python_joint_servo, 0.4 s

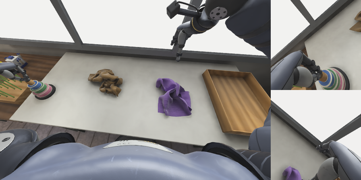R joints 95 46 -69 119 70 -98 67, 501 -161 282, 0 0 -100, 100 0 0, 96, tips 15 -12 123, 21 106 124, 4 106 125, -13 107 122, -28 104 102. L joints 53 106 -67 87 120 -44 -32, 402 636 141, 2 0 -100, -100 7 -2, 0, tips 15 -43 123, 24 -49 125, 5 -49 124, -9 -40 60, -21 -40 54. Torso joints 619. Base. Head 3 58. Camera 117 1 536, 53 3 -85, 6 -100 0
right.servo_j([1.654, 0.808, -1.198, 2.078, 1.214, -1.706, 1.174])
right.gripper.move(0.096)
right.move_thumb(0.015, -0.012, 0.123)
right.move_index(0.021, 0.106, 0.124)
right.move_middle(0.004, 0.106, 0.125)
right.move_ring(-0.013, 0.107, 0.122)
right.move_little(-0.028, 0.104, 0.102)
left.servo_j([0.933, 1.858, -1.167, 1.521, 2.094, -0.773, -0.560])
left.gripper.move(0.000)
left.move_thumb(0.015, -0.043, 0.123)
left.move_index(0.024, -0.049, 0.125)
left.move_middle(0.005, -0.049, 0.124)
left.move_ring(-0.009, -0.040, 0.060)
left.move_little(-0.021, -0.040, 0.054)
torso.move(0.619)
base.move(0.000, 0.000, 0.000)
head.move(0.058, 1.013)

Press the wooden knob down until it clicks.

right.servo_j([1.659, 0.792, -1.201, 2.068, 1.212, -1.713, 1.177])
left.servo_j([0.929, 1.836, -1.207, 1.499, 2.110, -0.753, -0.592])
left.move_thumb(0.021, -0.081, 0.099)
left.move_index(0.018, -0.030, 0.115)
left.move_middle(0.004, -0.031, 0.112)
left.move_ring(-0.010, -0.041, 0.058)
left.move_little(-0.021, -0.041, 0.052)
torso.move(0.618)
